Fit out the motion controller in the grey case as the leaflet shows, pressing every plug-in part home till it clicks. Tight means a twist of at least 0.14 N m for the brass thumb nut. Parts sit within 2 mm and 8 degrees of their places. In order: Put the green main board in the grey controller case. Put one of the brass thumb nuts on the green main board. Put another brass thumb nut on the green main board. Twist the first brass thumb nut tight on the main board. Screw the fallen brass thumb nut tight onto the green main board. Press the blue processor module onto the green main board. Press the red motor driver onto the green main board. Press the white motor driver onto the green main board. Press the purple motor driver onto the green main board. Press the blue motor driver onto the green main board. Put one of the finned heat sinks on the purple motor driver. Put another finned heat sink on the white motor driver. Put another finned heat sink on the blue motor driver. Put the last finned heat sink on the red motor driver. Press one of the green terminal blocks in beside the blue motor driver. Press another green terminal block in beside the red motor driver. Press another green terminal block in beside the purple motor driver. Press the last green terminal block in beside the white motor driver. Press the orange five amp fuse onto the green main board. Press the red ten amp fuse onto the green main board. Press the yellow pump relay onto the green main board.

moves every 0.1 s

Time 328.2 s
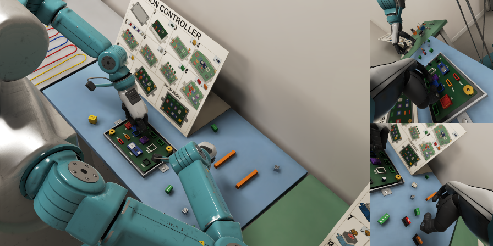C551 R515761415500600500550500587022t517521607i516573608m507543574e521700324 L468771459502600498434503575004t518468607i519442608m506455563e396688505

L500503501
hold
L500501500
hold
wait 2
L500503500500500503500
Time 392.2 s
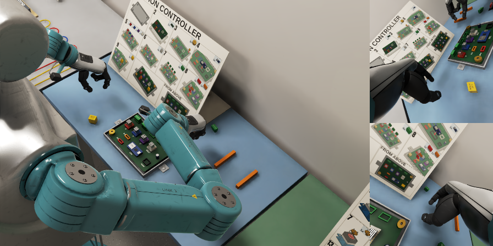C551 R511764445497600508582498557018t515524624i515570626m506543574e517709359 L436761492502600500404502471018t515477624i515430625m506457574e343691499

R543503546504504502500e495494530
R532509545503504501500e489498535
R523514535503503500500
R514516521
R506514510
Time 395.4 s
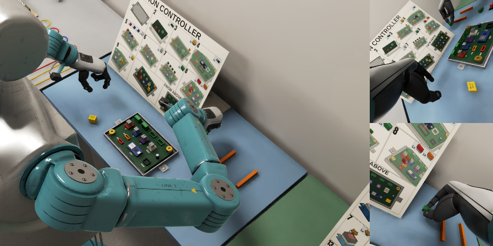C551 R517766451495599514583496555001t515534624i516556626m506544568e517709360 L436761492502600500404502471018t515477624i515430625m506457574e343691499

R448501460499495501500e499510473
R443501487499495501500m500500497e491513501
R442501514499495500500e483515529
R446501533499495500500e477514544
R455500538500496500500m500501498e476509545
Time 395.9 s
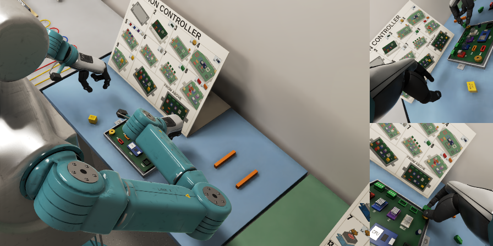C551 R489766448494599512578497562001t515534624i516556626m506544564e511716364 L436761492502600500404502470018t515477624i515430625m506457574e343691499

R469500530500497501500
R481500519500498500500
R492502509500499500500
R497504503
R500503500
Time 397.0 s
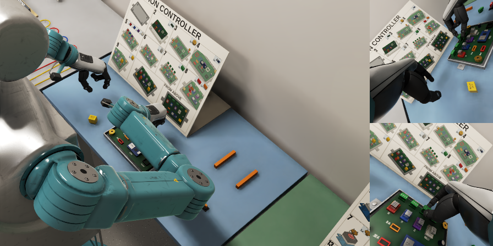C551 R480768457493599512576498564001t515534624i516556626m506545562e505718374 L436761492502600500404502471018t515477624i515430625m506457574e343691499

R503507500
R501505500
R501503500500501500500
R500502500
R500502500
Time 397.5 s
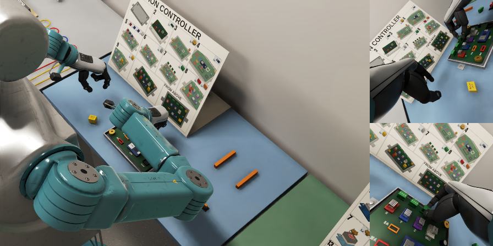C551 R481771457493599511578499563001t515534624i516556626m506545562e504718374 L436761492502600500404502471018t515477624i515430625m506457574e343691499

hold
R501502500
R500502500
R500502500
hold
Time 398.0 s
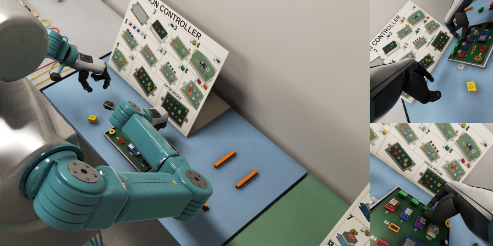C551 R481772457493599511578499563001t515534624i516556626m506545562e504719373 L436761492502600500404502471018t515477624i515430625m506457574e343691499

hold
hold
R500502500t503519493i504480491
R500505499t503522492i504478490
R500508499t503523492i504477490
R499510498t503523491
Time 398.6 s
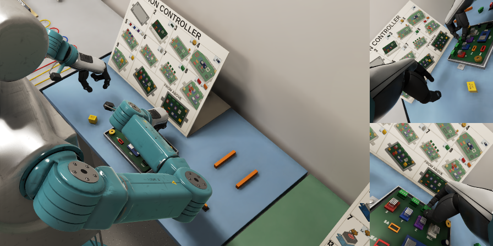C551 R481772457493599512578498563001t515534624i517555626m506545562e503719373 L436761492502600500404502471018t515477624i515430625m506457574e343691499

R499511498
R499512498
hold
R500510499
R500505500
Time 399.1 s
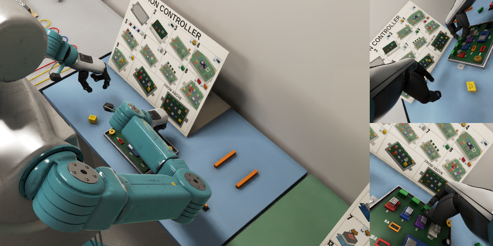C551 R481773457493599512578498563000t516535624i518555626m506545562e503720373 L436761492502600500404502471018t515477624i515430625m506457574e343691499

R500501501
R500500501e502497502
hold
hold
Rt501517494i502482492
R500499501t500506498i500494498 L501500499
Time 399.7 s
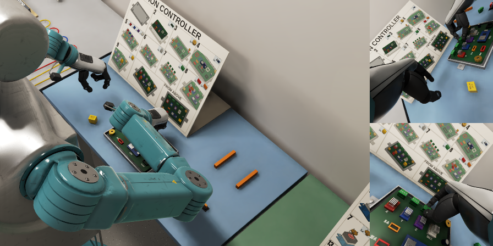C551 R481772457493599511578498563001t516535624i518555626m506545562e504719373 L436761492502600500404502471018t515477624i515430625m506457574e343691499

R500495501t500499500i499500500 L506501495
R500491500t500499500i499501500 L513502488
R502489497500499500500t500499500i500502500 L525502477
R506491491499498500500t500498500i500502500 L536503466
R514494479499497500500t500496500i499507500m500500502 L544504458
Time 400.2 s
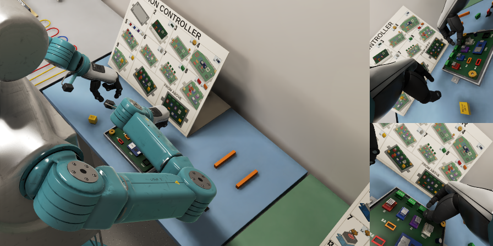C551 R483768454493599511577499564005t516532624i517558626m506545562e506717372 L448762480502600500404502471018t515477624i515430625m506457574e353701499

R522495466499495499500t500498500m500499507e524490466 L548505455e556542489
R530496454498493498500i499504499m500499505e529485452 L550504452e561538484
R535495447497492498500t500501500i499501499m500499507e529480443 L550504452e562534478
R537495443497491499500m500500505e525476436 L549505452e561529473
R537495443497491499500i499500500m500500505e520471434 L549504453e560523469
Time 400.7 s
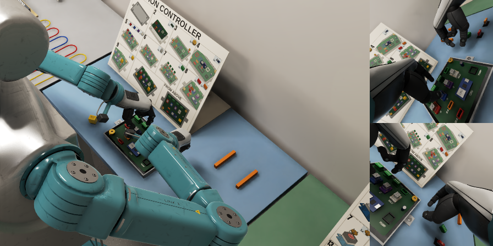C551 R499765428495600506567499574008t515531624i516563625m506543572e519709346 L474765456502600500404502470018t515477624i515430625m506457574e384721489

R537495443498492498500e513467434 L550504452e558517465
R536495443498492498500 L550504452e556511462
R536495443498491498500m500500501 L550504452e553505459
R536495443497491498500 L549505453e550500457
R535495447498492498500 L548504453e547495456
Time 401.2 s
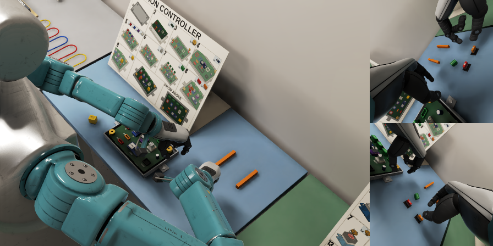C551 R518763399498600502555499584008t515531624i515563625m506543574e521690313 L500767431501600500405501470018t515477624i515430625m506457574e413725469

R531495453498493498500 L546505455e547485462
R523497466499495498500 L538506464e541477472
R514498479499497499500 L528507475e531477481
R506499490 L515508487e517485490
L506508495e507494497
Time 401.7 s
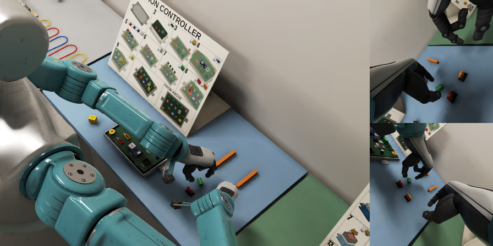C551 R527761385500600500549500587008t515531624i515563625m506543574e515680299 L514771417502600501405502470018t515477624i515430625m506457574e432716455

L502505499500500499500e502498500
L500503500
hold
hold
hold
Rt500499501i500502501m500500501
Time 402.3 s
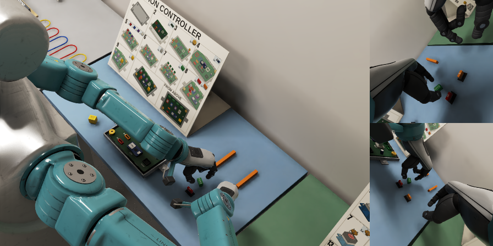C551 R527761385500600500549500587008t515531624i515563625m506543574e515680299 L515772417502600501404503470018t515477624i515430625m506457574e432716455

Rt499490502i500512502m499500508
Rt499475502i502527502m498513533
Rt500464499i502534499m497542547
Rt501468497i505529497m498555539
Rt501480496m500544516
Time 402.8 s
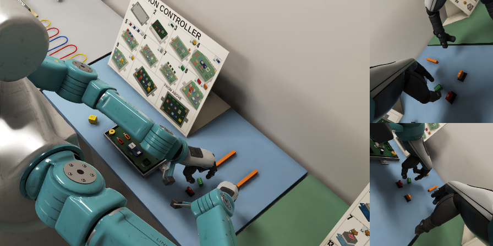C551 R527761385500600500549500587087t515493625i519602625m503589626e515680299 L515772417502600501404503470018t515477624i515430625m506457574e432716455

Rm501526502
Rm500512499
hold
Ri501502499m500502500
Rt500509501i501497500m500496500 L500501500t500497500i500504500
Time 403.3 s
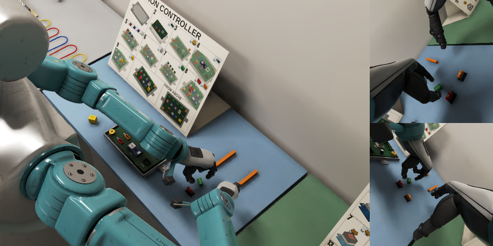C551 R527761385500600500549500587096t515488623i521603625m504606625e515680299 L515772417502600501404502470018t515477624i515430625m506457574e432716455

Rt500514501i500491500m500490500 L500503501t500496500i500505500
Rt500515501i500491500m500488500 L500506501500501500500t500496500i500506500
Rt499513500i500493499m500488500 L500508501t500496500i500506500
Rt499513500i500492499m500488500 L499508501t500497500i500506500
Rt500513500i500490500m500488500 L499506501t500497500i501506500
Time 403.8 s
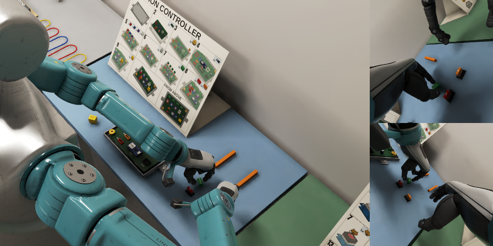C551 R527761385500600500549500587062t515510624i521588625m504587625e515680299 L514775417502600501404502471008t515471624i515439626m506457574e432717454

Rt500513500i500489500m500488500 L500505501t500497500i501506500
Rt500510500i500488500m500488500 Lt500496500i501506500
Rt500509500i500489500m500488500 Lt500496500i501506500
Rt500507500i500488500m500489500 Lt500501500i500503499
Rt500501500i500497500m500499500 Lt501496499i501507497m500500499
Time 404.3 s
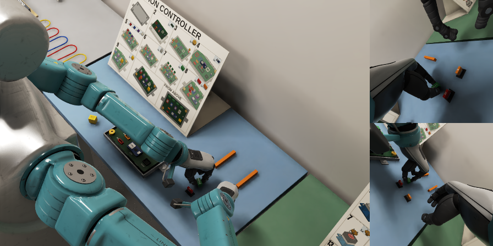C551 R527761385500600500549500587030t515525624i521570626m504569625e515680299 L514776417502600501404503471004t515469624i516445626m506457574e431717454

Rt500498500i500498500m500499500 Lt501490497i502511495m500500497
Rt500502500i500497500m500497500 Lt501486496i502512495
Rt501504499i500495499m500497499 Lm500500497
Rt500501500i500498500m500499500 L500498500t502486496m500500497
Rt500501500i500498500m500499500 L500492500m500500497
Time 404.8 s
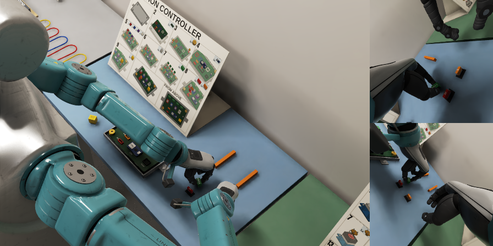C551 R527761385500600500549500587026t515526624i521567625m504568625e515680299 L514775417502600501404502471002t515468624i516446625m507456569e431717454

Rt500505499i500496499m500498500 L498485503t502487496m500500497
Rt500501500i501500500m500499500 L492480509500497500500
Ri500502500 L485480518500493500500m500500497
L475486530500489500500e483503528
Ri500501500 L467493539500486500500m500500497e476505533
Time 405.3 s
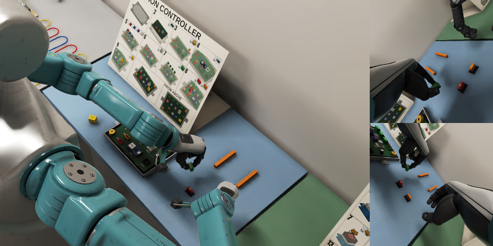C551 R527761385500600500549500587024t515527624i521567625m504567625e515680299 L507767427503600501408503460001t515467624i516446625m507456565e428717463

L461498545500484501500e470507533
L460501546500483501500e467508530
L462501543500484501500m500499498e468506526
L468501536500487501500e472504521
L478501525501491501500e480502514
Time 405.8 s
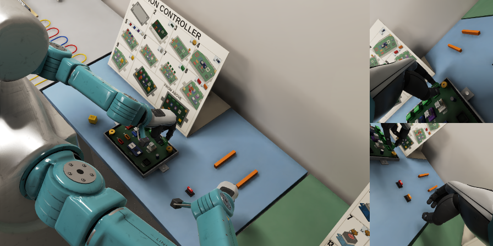C551 R527761385500600500549500587025t515527624i521567625m504567625e515680299 L488766448502600501422502438002t515467624i516446625m507455563e411720478

L487501515501494500500
L494503507
L498504502
L500504500500500501500
hold
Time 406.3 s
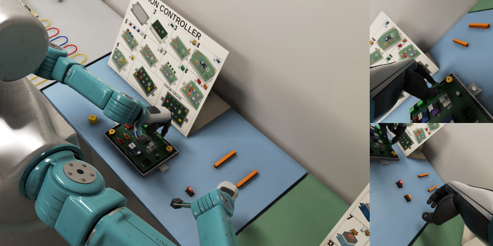C551 R527761385500600500549500587025t515527624i521567625m504567625e515680299 L486768450502600502424502435002t515467624i516446625m507455562e408721480

hold
hold
hold
L501504502499499502500
L502507503498498504500
L501507503498498504500
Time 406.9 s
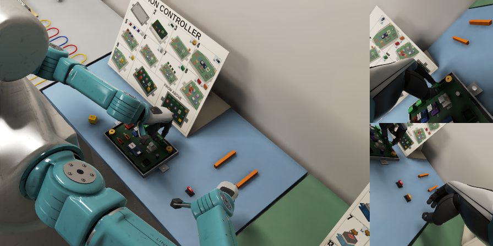C551 R527761385500600500549500587025t515527624i521567625m504567625e515680299 L486770451498600500425498434002t515467624i516446625m507455562e409721479

L501505502
L500504501
hold
L500502500
hold
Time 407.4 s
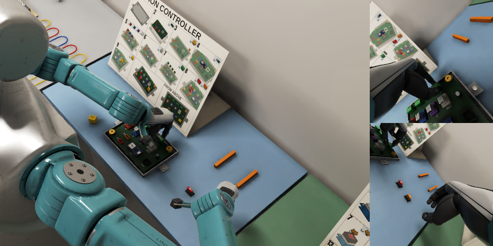C551 R527761385500600500549500587025t515527624i521567625m504567625e515680299 L486771452497600499425498433002t515467624i516446625m507455562e409721478

L500502500
L500503500
hold
hold
L500501500
L500499500
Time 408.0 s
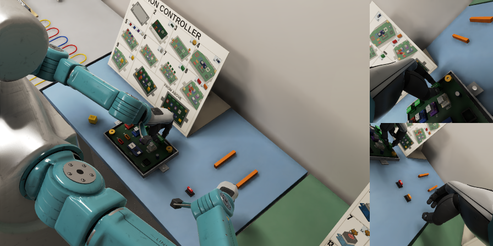C551 R527761385500600500549500587025t515527624i521567625m504567625e515680299 L486771451497600499425498433002t515467624i516446625m507455562e409721478

L500499501499499502500
L501500501498499503500
L501501500
L500502500500500501500
L500503500500500501500
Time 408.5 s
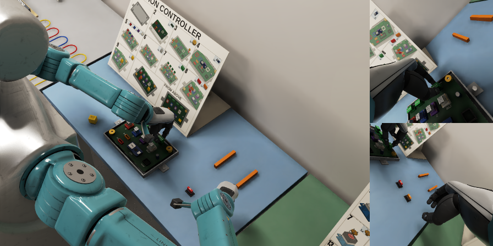C551 R527761385500600500549500587025t515527624i521567625m504567625e515680299 L486771452494600498426494433002t515467624i516446625m507455562e410721478

L500504500
hold
hold
L499501500
L499499500
L499499500t503487496i502511496
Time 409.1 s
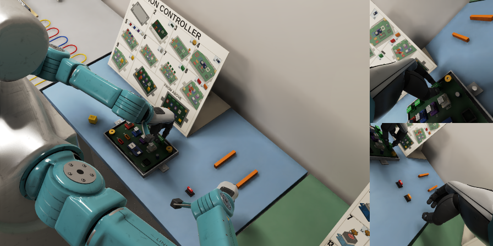C551 R527761385500600500549500587025t515527624i521567625m504567625e515680299 L486771452494600498426494433002t515467624i516446625m507455562e410721478

hold
L499501499
L499502499
L500503500
L500503500
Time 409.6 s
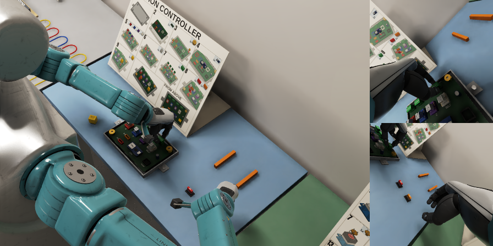C551 R527761385500600500549500587025t515527624i521567625m504567625e515680299 L486771451494600498426494433002t516467624i516445625m507455562e410721478

hold
hold
hold
R497503504501504500500 L500502500t502482494i503518493m500500501
R492507510501508499500 L499505500t503479492i504520491
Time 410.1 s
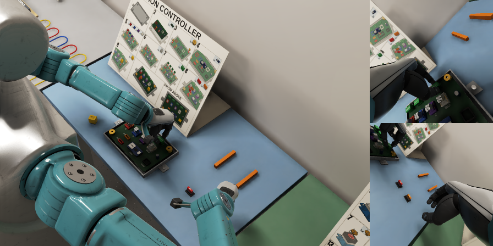C551 R527761386500600500550500587025t515527624i521567625m504567625e515681300 L486772451494600498426494433002t516467624i516445625m507455562e410722478

R484512520502514498500 L498508500t503479492i504521491
R480515527504520497500 L498511500
R480516527505520496500 L498512500m500500499
R484515521504516497500
R492512512502509498500 L497511499t502480493i504522490
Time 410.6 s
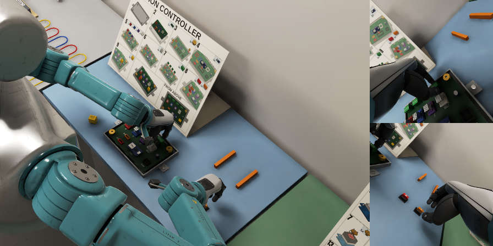C551 R518769397506600506573492567025t515527624i521567625m504567625e518696313 L486773451495600498426495433001t515467623i516446625m507455563e409722477

R497509505 L498510500
R500506502500501500500 L499505500e501499501
L500501500e502497502
R501501500 L500501500
hold
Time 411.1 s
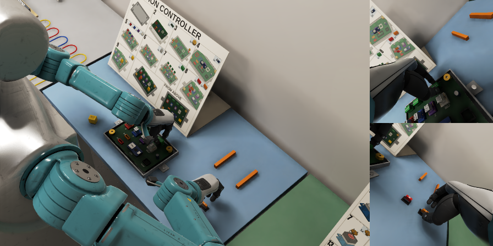C551 R517771399507600506576491565025t515527624i521567625m504567625e518699315 L486773451494600498426494433001t515467624i517446625m507455562e410721478

hold
R500503500t500504500i500496500m500495500 L500501500t501489497i501511496
R500505500 L500499500t499500500i500501500
R500507500t500504500i500495500m500495500 L500495500t500501500i500499500
R500507501499500500500t500504500i500495500m500495500 L500491500t500501500i500499500
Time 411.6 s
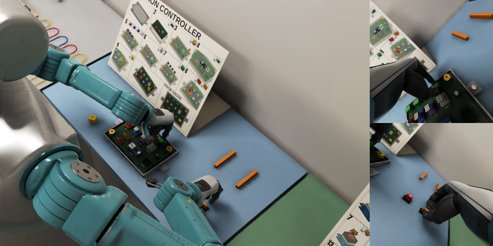C551 R517773399507600506576491565017t515531624i521563625m504562625e518700315 L486772451494600498426494433004t515469624i517444626m507455562e410721478

R500506501i500495500m500495500 L499488502t500502499i500499499
R500505500t500504500i500495500m500495500 L496488505t500503500i500498500
Rt500504500i500495500m500495500 L489492516t500502500i499494500m500500502
Rt500504500i500495500m500495500 L482495527t500499501i499494500m500501507
Rt500504500i500495500m500495500 L474495540m500501505e467490528
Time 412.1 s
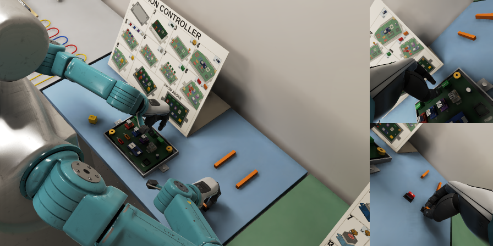C551 R517775399507600505576492565005t515536624i521556626m504555626e517701316 L483767456494600498426494433008t515471624i516441626m507455564e405719483

Rt500501500i500498500m500499500 L468494548m500501507e459485532
Rt500506498i499497498m500498498 L466494553m499500505e453482532
R500499500t501511496i499494497m500497498 L465493554m499500505e451480527
R500493501t501513495i499493496m500496497 L465493554e451477523
R498485503 L465493554m500500502e452475519
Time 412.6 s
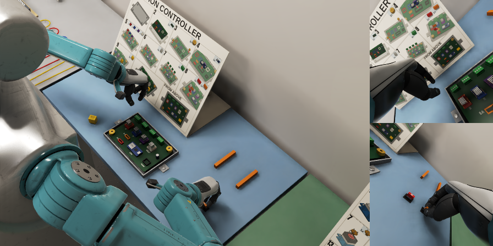C551 R517774399507600505576492565001t515538624i521554625m504554625e518701316 L464764485494600498426494433007t515469625i516437625m506457573e381710498

R492480510i500491497m501495498 L467494550e457476514
R485478520 L472494543e464478509
R475484534e505515537 L480496531
R466491546e502524554 L487498520
R461495553e495529564 L494500510
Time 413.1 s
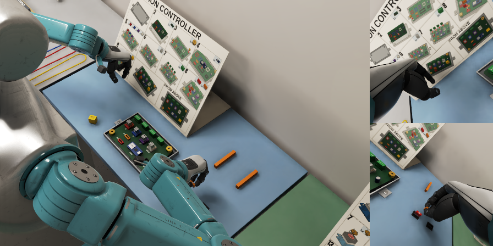C551 R507765412507600505576492565001t515538624i522553625m504553625e520706330 L451761504494600498426494433007t515469625i516437625m506457574e365700503

R459496555e488528567
R458497555e482524567
R459496555e477518566
R459496555e472513564
R459496555501499500500e468509560
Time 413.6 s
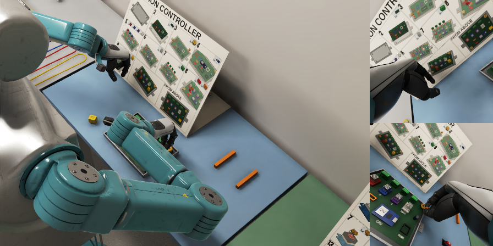C551 R486764441507600505576492565001t515538624i522553625m504553625e509717365 L451761505494600498426494433007t515469625i516437625m506457574e364700503

R461496551e466504554
R465497545e467500546 L500499500
R475498533
R484499521
R493499510
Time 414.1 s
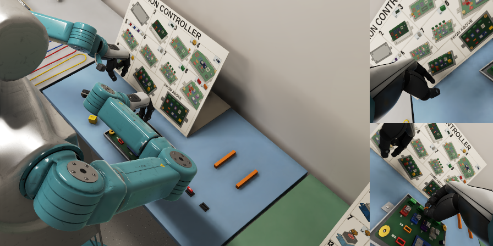C551 R471762461507600505575492565001t515538624i522553625m504553625e495718386 L451761505494600498426494433007t515469625i516437625m506457574e364700503

hold
hold
hold
L494500500
L486501501
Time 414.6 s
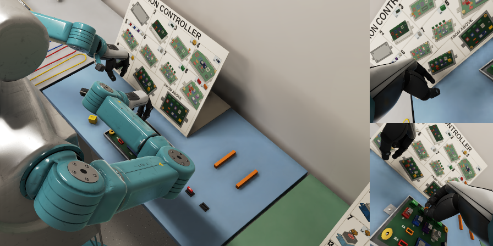C551 R470762463507600506575491565001t515538624i522553625m504553625e494718386 L449761505494600498426494433007t515469625i516437625m506457574e363699503

L475500502
L469500502
L473500502
L481501501
Rt502512496m500494497 L491500501
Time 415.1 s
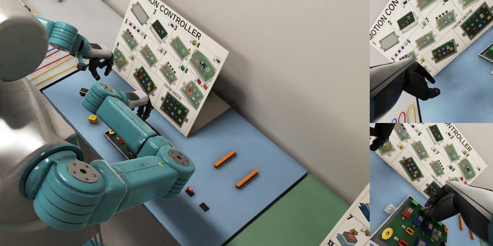C551 R470762462507600506575491565001t515538624i522553625m504553625e494718386 L437761506494600498426494433007t515469625i516437625m506457574e352694502

L497500500
hold
hold
Lt500501500i499498501m500500501
Lt500510502i500487503m500500509
Lt500525502i499472502m498487533
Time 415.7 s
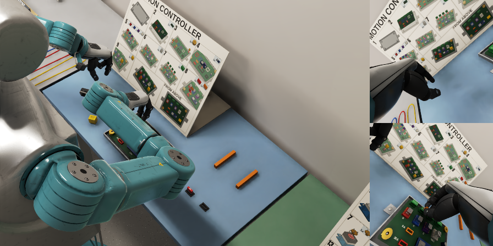C551 R470762462507600506575491565001t516538624i522553625m504553625e494718386 L437761506494600498426494433012t515472625i515433627m506457577e351693502

Lt500536500i503467499m497458547
Lt500532496i505472495m498445538
Li506484496m500456516
Lt500508498m501474502
Lm501488499
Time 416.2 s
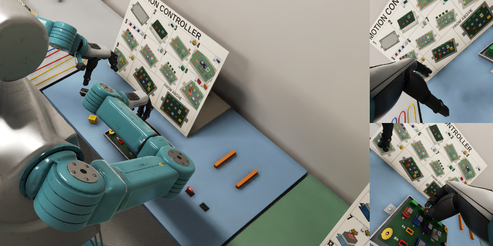C551 R470762462507600506575491565001t516538624i522553625m504553625e494718386 L437761506494600498426494433096t515511623i521399626m504398626e351693502

hold
Lt500493501i500501500m500505500
Lt500487501i500506500m500512500
Lt500485501i500508499m500512500
Lt500488500i500506499m500512500
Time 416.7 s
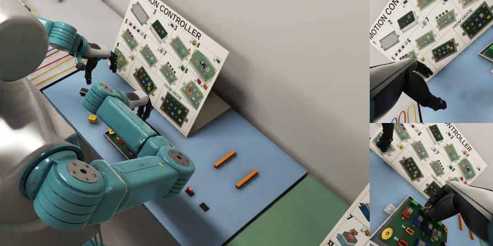C551 R470762462507600506575491565001t516538624i522553625m504553625e494718386 L437761506494600498426494433076t515498625i521407626m504407625e351693502

Lt500488500i500508499m500512500
Lt500487500i500511500m500512500
Lt500488500i500511500m500512500
Lt500490500i500511500m500511500
Lt500498500i500510500m500505500
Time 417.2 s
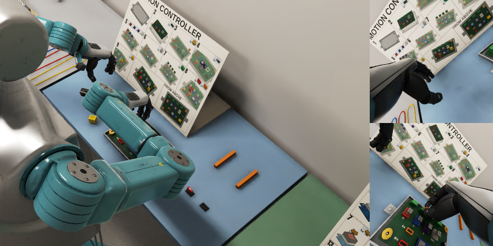C551 R470762462507600506575491565001t516538624i522553625m504553625e494718386 L437761506494600498426494433042t515481625i521423626m504425625e351693502

Lt500498500i500505500m500504500
Lt500501500i500501500m500501500
Lt500495499i500502499m500503499
Lt500498500i500502500m500501500
Lt500496500i500503500m500501500
